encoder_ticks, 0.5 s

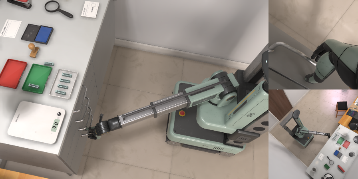R joints -30 83 186 186 -13 -63 -146, 832 368 392, 86 0 -50, -50 0 -86, 51, tips 15 11 124, 21 77 125, 4 77 125, -13 78 122. Torso joints 177. Camera 527 837 2037, 3 -45 -89, -98 -19 6
1706,2990,186,186,1903,1326,384,51,15,11,124,21,77,125,4,77,125,-13,78,122,177

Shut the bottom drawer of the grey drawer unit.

1710,2991,191,191,1906,1326,379,47,15,16,124,21,77,125,4,77,125,-13,78,121,177
